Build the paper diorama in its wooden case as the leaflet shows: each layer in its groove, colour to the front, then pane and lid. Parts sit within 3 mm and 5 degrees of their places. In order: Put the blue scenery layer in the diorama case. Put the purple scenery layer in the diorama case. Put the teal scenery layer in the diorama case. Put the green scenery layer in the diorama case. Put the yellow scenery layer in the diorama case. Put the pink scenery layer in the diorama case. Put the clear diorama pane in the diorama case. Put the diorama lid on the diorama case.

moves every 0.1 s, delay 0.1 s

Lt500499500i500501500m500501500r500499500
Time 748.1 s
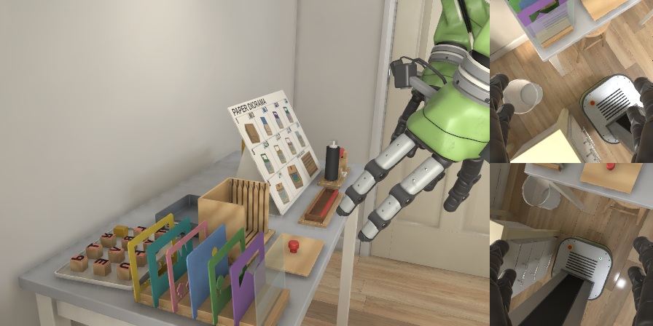C517 R576545427469591473502529596126t518426647i518574647m482574647r482426647e660526427 L545545361476590537584500554126t518574647i518426647m482426647r482574647e622534341

R496501503t500506500i500494500m500494500r500506500 L498500501499502502500t500494500i500506500m500506500r500494500
R489502509501499501500t500512500i500489500m500489500r500511500 L496499504497505504500t500488500i500512500m500512500r500488500
R479504517503498501500t500511500i500489500m500489500r500511500 L491499507494509507500t500489500i500511500m500511500r500489500
R470507525504498502500t500509499i500490499m500490499r500510499 L487499510490513510500t500491500i500511500m500511500r500489500
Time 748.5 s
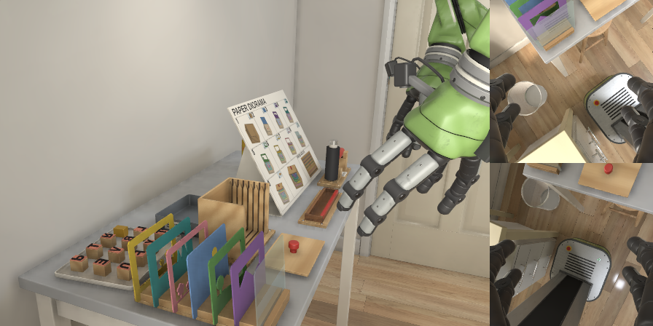C517 R571546431468591475501527596110t518437647i518563647m482563647r482437647e655527427 L543545362473590534587507548109t518563647i518437647m482437647r482563647e621535340

R463509530504498502500t500506500i500489500m500489500r500511500 L484499513488517513500t500494500i500511500m500511500r500489500
R459509533505498503500t500505500i500489500m500489500r500511500 L483499514488518514500t500495500i500511500m500511500r500489500
R461510536506497503500t500505500i500488500m500488500r500512500 L483498514488519514500t500495500i500511500m500511500r500489500
R465511539507497504500t500507500i500489500m500489500r500511500 L483498514487519515500t500493500i500511500m500511500r500489500
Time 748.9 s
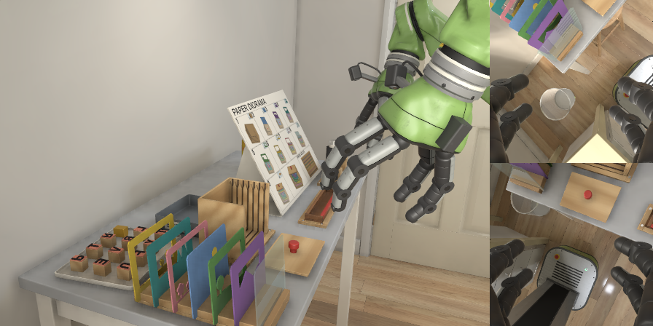C517 R555551444467592479496521598089t518445647i518550647m482550647r482450647e639530432 L536545367464589527593531522089t518555647i518450647m482450647r482550647e617537337

R474514543508497505500t500508500i500489500m500489500r500511500 L483498514487519515500t500492500i500511500m500511500r500489500
R485516546509496505500t500508500i500488500m500488500r500512500 L484498513487519515500t500492500i500512500m500512500r500488500
R499518547510495505500t500509500i500488500m500488500r500512500 L485498513488518515500t500491500i500512500m500512500r500488500
R511517543510495506500t500509500i500488500m500488500r500512500 L486499512489517513500t500491500i500512500m500512500r500488500
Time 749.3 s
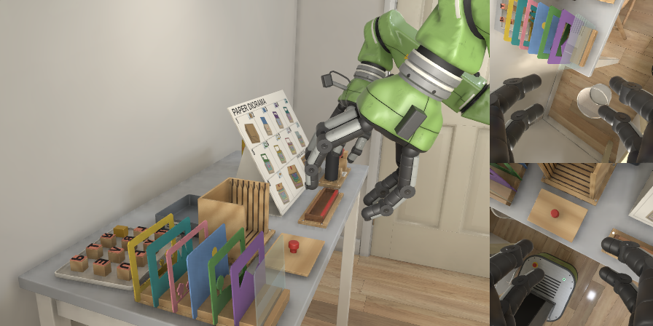C517 R547556461463592486490511599068t518453647i518538647m482538647r482462647e631533436 L529544372453586522587549493068t518546647i518462647m482462647r482538647e614538335

R516514533508496505500t500509500i500489500m500489500r500511500 L489498509491514511500t500492500i500512500m500512500r500488500
R515510523506497503500t500511500i500495500m500495500r500505500 L493499506494510508500t500489500i500513500m500513500r500487500
R510505512t500512500i500496500m500496500r500504500 L496499503497505505500t500488500i500513500m500513500r500487500
R505502504502500501500t500505500 Lt500488500i500508500m500508500r500492500
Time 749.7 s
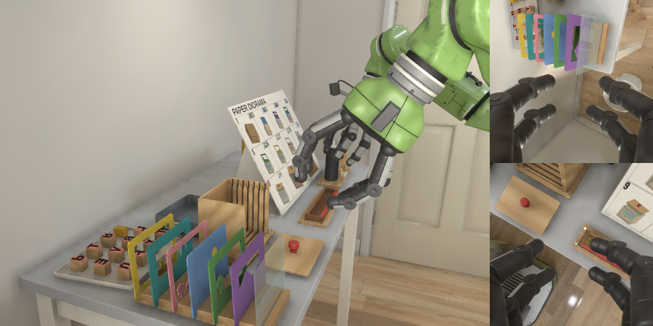C517 R553562474459591492484501599045t518466647i518527647m482527647r482473647e634536435 L524544376446581521576558472041t518534647i518477647m482477647r482523647e613539335

Rt500509497i500482495m500482495r500518495 Lt500487500i500506500m500506500r500494500
Rt500503500i500499500m500499500r500501500 Lt500487500i500504500m500504500r500496500
Rt500506499i500494498m500494498r500506498 Lt500495498i500510497m500510497r500490497
Rt500500501i500508502m500508502r500492502 Lt500485493i500525488m500525488r500475488
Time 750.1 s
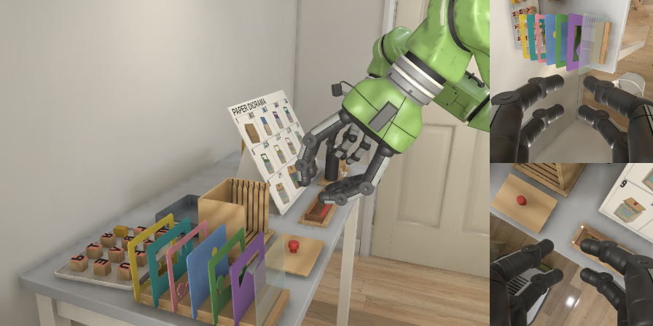C517 R553562474458591493484500599029t518475646i518520645m482520645r482480645e635537435 L524544376445581521575559471014t518517647i518487647m482486647r482513647e613539335

Lt500496499i500504499m500504499r500496499
R501499499t500499501 L502499499t500490497i500508496m500509496r500491496
Lt500503503i500488505m500492503r500508503
hold
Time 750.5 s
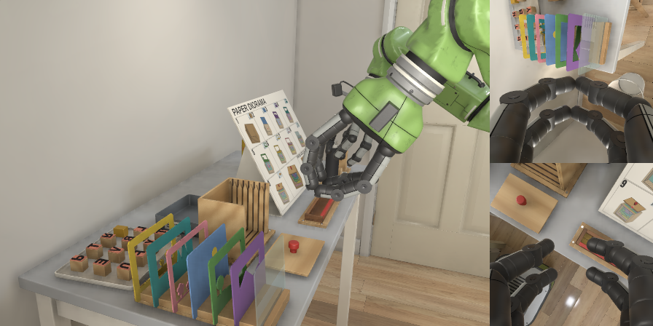C517 R553562474458591493484500599034t518475647i518525647m482525647r482475647e635537434 L524544376445581521576559471000t518510644i518495643m482493644r482507644e614539334

hold
B501499500
B509496498
Li500499500 B522489496
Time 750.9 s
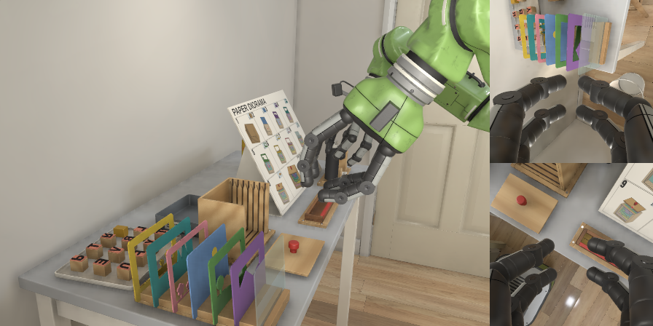C517 R553561474458590493485500599034t518475647i518525647m482525647r482475647e634537435 L524544376445581521575559471011t518514647i518487646m482486646r482514646e613539335

R499501502 B535482493
B544476491
B549474490
B548475490
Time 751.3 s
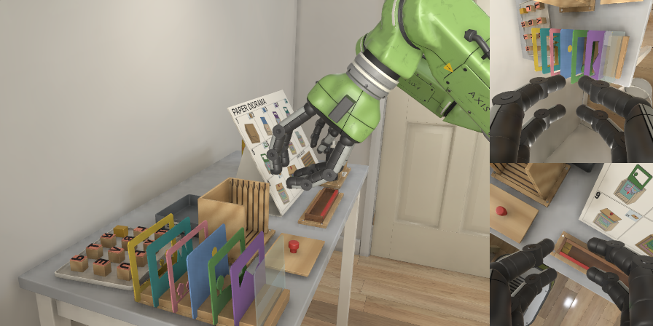C517 R542562491458591494487500599034t518475647i518525647m482525647r482475647e622537450 L510544394446581523575559469012t518514647i518486646m482486646r482514646e599539350

B540480492
B528485494
B514493497
hold
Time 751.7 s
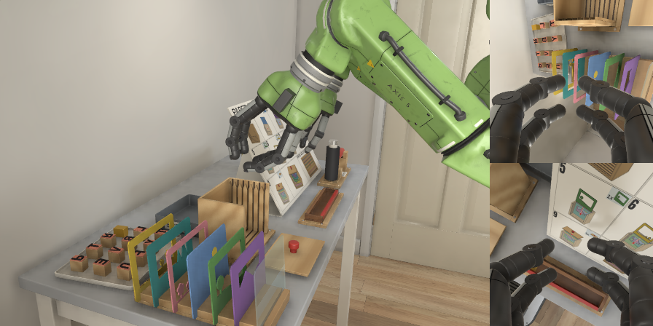C517 R534563505458591494489501599034t518475647i518525647m482525647r482475647e615537459 L500544408446581523574558468012t518514647i518486646m482486646r482514646e590539360

hold
hold
hold
hold
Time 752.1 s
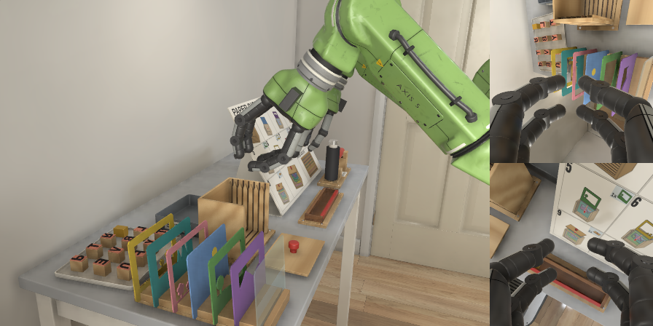C517 R536561502458590495489500599034t518475647i518525647m482525647r482475647e614537460 L502544406446581524574559468012t518514647i518486646m482486646r482514646e589539361

hold
hold
hold
hold
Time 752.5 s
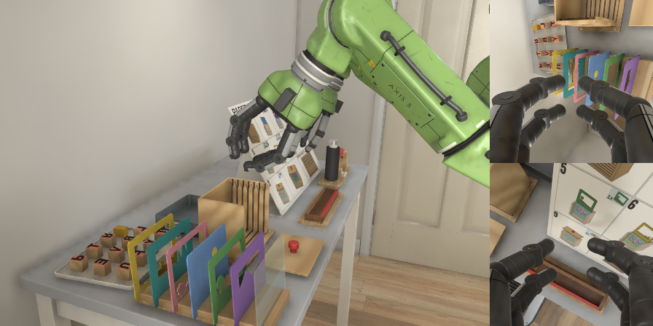C517 R535562504458591495489500599034t518475647i518525647m482525647r482475647e614537460 L501544407446581523574559468012t518514647i518486646m482486646r482514646e589539361

L499503498499500498500
L494508500498500494500
L488513500496499490500
L485517500494499487500
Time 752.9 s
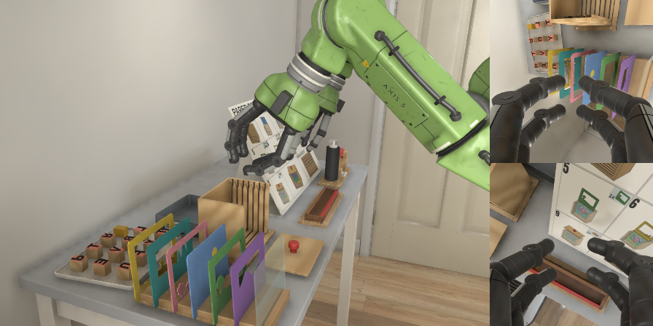C517 R535562503458591495489500599034t518475647i518525647m482525647r482475647e614537460 L499547406452585521579552467012t518514647i518486646m482486646r482514646e584539364

L483520500493499485500
L482521499493499484500
L482521498494499484500
L483520498494500484500
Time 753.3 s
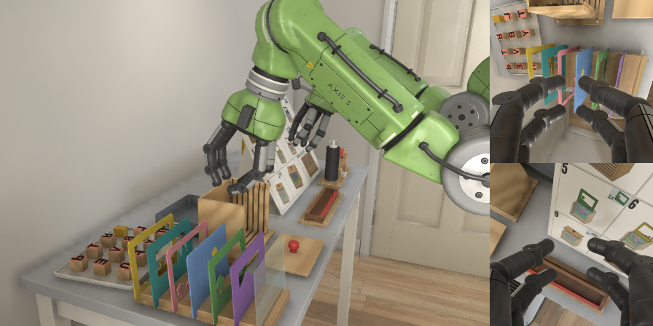C517 R535562503458591495489500599034t518475647i518525647m482525647r482475647e614537460 L492557406473596511588530464012t518514647i518486646m482486646r482514646e569536372

L485519499493500484500
L487518500493499484500
Re500501500 L491522499494499485500e474484510
L494526499495500487500
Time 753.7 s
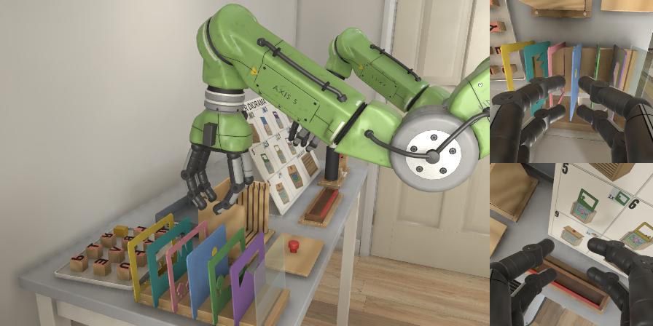C517 R535562503458591495489500599034t518475647i518525647m482525647r482475647e614537460 L487565406496600502593505463012t518514647i518486646m482486646r482514646e556530377

L498526499496501490500
L501522499497501494500
L502518499499501497500
L502515499
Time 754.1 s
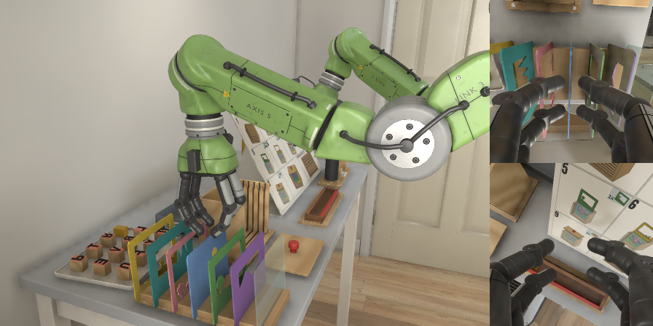C517 R535562503458591495489500599034t518475647i518525647m482525647r482475647e614537460 L486575406507600497592493462012t518514647i518486646m482486646r482514646e552530379

L502509499
hold
hold
hold
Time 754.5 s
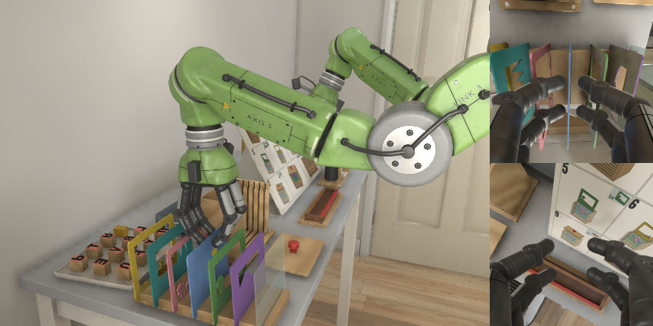C517 R535562503458591495489500599034t518475647i518525647m482525647r482475647e614537460 L487578406507600498592493461012t518514647i518486646m482486646r482514646e552531378

Lt500495500i500505500m500505500r500495500
hold
Lt500495500i500505500m500505500r500495500
Lt500495500i500505500m500505500r500495500
Lt500495500i500505500m500505500r500495500
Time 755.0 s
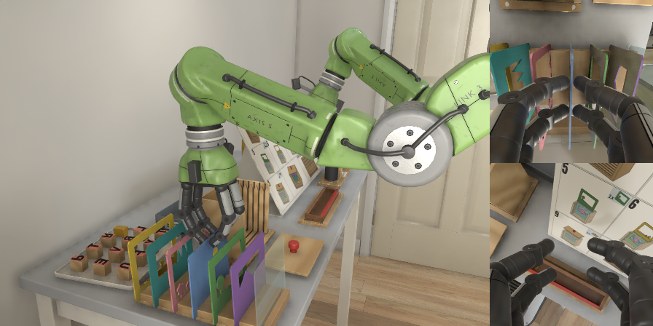C517 R535562503458591495489500599034t518475647i518525647m482525647r482475647e614537460 L487578406507600498592493461001t518508647i518491647m482491647r482508647e552531378

Lt500499499i500501499m500501499r500499499
L501500499t500487492i500520489m500520489r500481489
Lt500474483i500536474m500537474r500464474
Lt500467476i500545462m500545462r500456462
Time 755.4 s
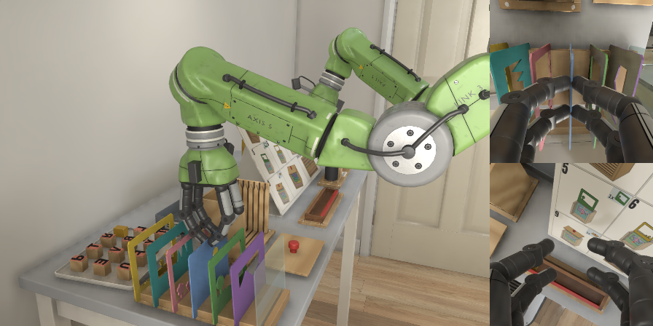C517 R535562503458591495489500599034t518475647i518525647m482525647r482475647e614537460 L487578405507600498592493461000t518505645i518494645m482494645r482505645e552531378

Lt500468477i500543463r500457463
L501494500i500543464m500543463r500457464
L500485499
L502477499501500502500
L506472499502500505500
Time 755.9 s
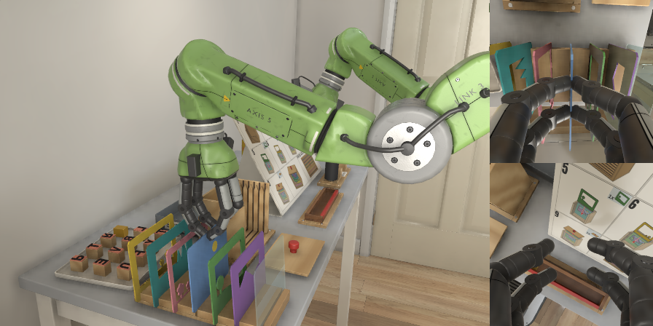C517 R535562503458591495489500599034t518475647i518525647m482525647r482475647e614537460 L487573405506600498592494461000t518505645i518494645m482494645r482505645e552530378

L511466500504499510500
L516460500506499514500
L518457500507499517500
L518457501507499518500
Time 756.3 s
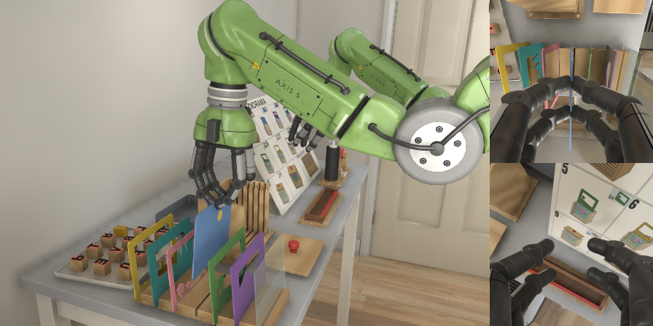C517 R535562503458591495489500599034t518475647i518525647m482525647r482475647e614537460 L492557406486599506592515463000t518505645i518494645m482494645r482505645e563530374

L517463508506500516500
L514472521505500513500
L510483536504500510500
L505493548503500507500
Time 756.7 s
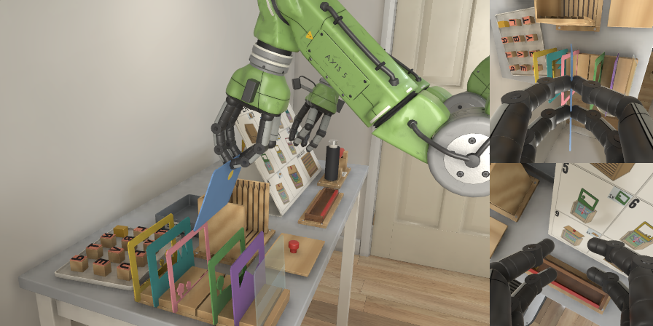C517 R535562503458591495489500599034t518475647i518525647m482525647r482475647e614537460 L496545412468594513587534465000t518505645i518494645m482494645r482505645e569532372

L500498553502500501500
L494499553500500492500
L488497553498501486500
L484495553497501483500
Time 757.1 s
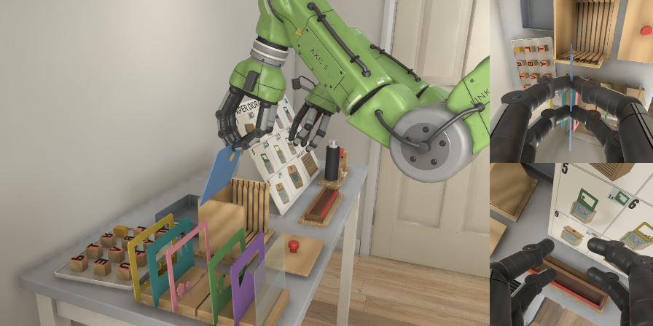C517 R535562503458591495489500599034t518475647i518525647m482525647r482475647e614537460 L495544436474596512589529465000t518505645i518494645m482494645r482505645e558528386

L484494550498501483500
L485495544498501483500
L488498533499501486500
L491502519500501490500
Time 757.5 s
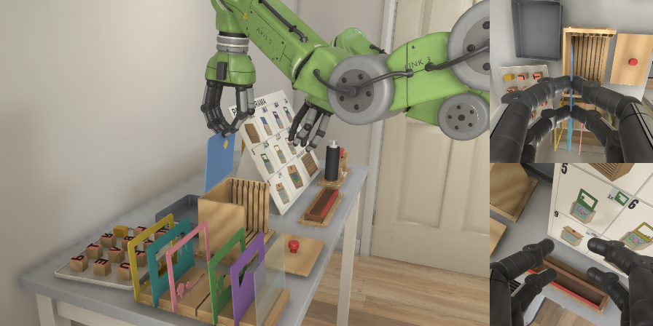C517 R535562504458591495489500599034t518475647i518525647m482525647r482475647e614537460 L489543455497600508593505463000t518505645i518494645m482494645r482505645e542514402

L495504508501500495500
hold
L500499498501500500500
L500499497501500500500
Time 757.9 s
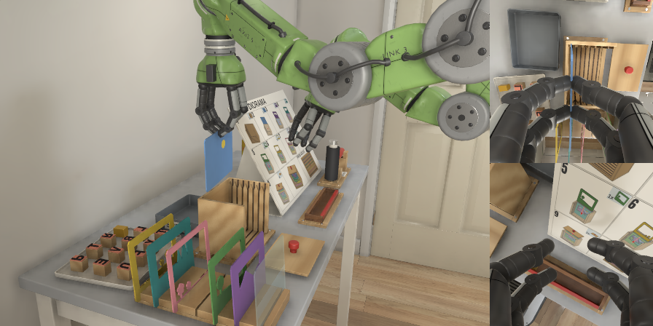C517 R535562503458591495489500599034t518475647i518525647m482525647r482475647e615537460 L488544457502600508593501463000t518505645i518494645m482494645r482505645e539513404

hold
hold
L501505499500501499500
L501509498500502499500
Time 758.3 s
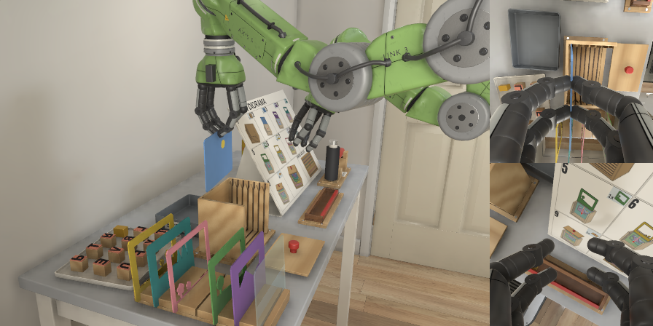C517 R535562503458591495489500599034t518475647i518525647m482525647r482475647e614537460 L488545457503600509593501462000t518505645i518494645m482494645r482505645e538513404

L501511496500502499500
Re499501501 L500509495e501501497
L500509497499500500500
L501510500498500501500
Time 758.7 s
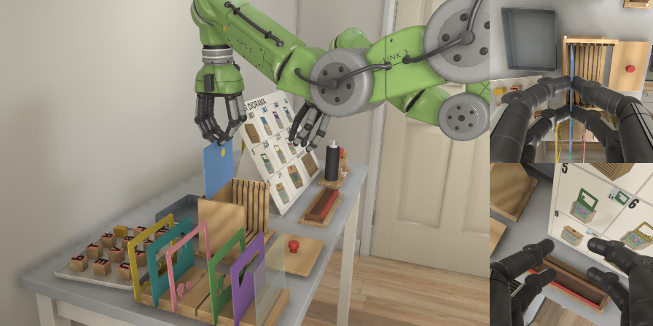C517 R535562503458591495489500599034t518475647i518525647m482525647r482475647e614537460 L488550456504600508592500461000t518505645i518494645m482494645r482505645e539515403

L502516504496500502500
L503525506495500503500
L503535505495500502500e504511504
L502542502497500502500e505512501
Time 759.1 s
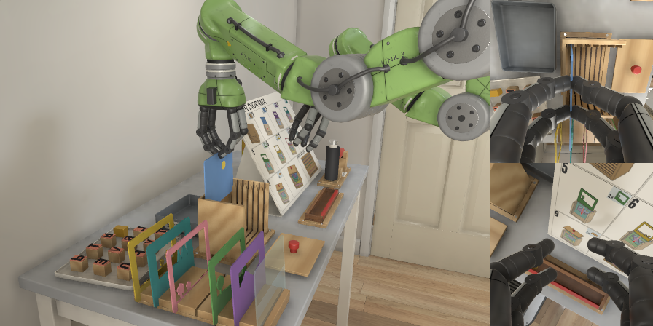C517 R535562503458591495489500599034t518475647i518525647m482525647r482475647e614537460 L488560458501600501592499461000t518505645i518494645m482494645r482505645e540518405

L501538500e504513498
Re500497500 L502528499e503511498
L501514499e501505498
Le500501499
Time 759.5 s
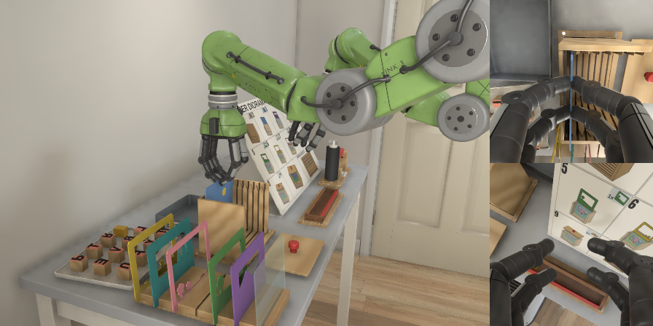C517 R535562503458591495489500599034t518475647i518525647m482525647r482475647e614537460 L488572459501600500592500461000t518505645i518494645m482494645r482505645e541522405

L501500498500500500500
L501499499
hold
Lt500476485i500535475m500535475r500465476
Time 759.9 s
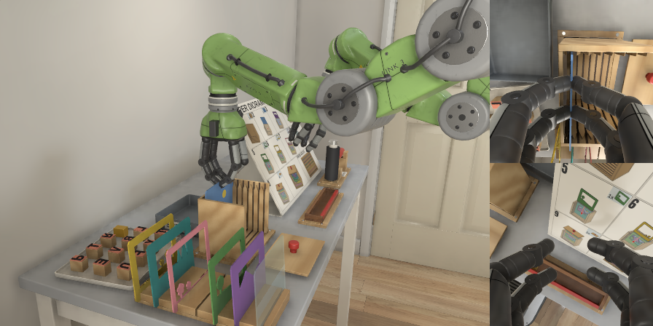C517 R535562503458591495489500599034t518475647i518525647m482525647r482475647e614537460 L488572459500600500592500461000t518505645i518494645m482494645r482505645e542522404

Lt500491496i500514494m500514494r500487494
Lt500501500i500500501m500500501r500500501
Lt500501500i500499500m500499500r500501500
Lt500501499i500499499m500499499r500501499
Lt500501499i500499499m500499499r500501499
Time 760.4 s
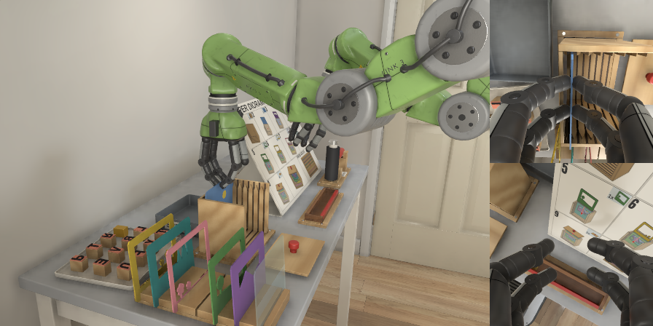C517 R535562503458591495489500599034t518475647i518525647m482525647r482475647e614537460 L488572459500600500592500461000t518508646i518492647m482492647r482508647e542522404

Lt500503499i500497499m500497499r500503499
Li500496499m500497499
Lt500502500i500497500m500497500r500503500
Lt500502501i500497501m500497501r500503501
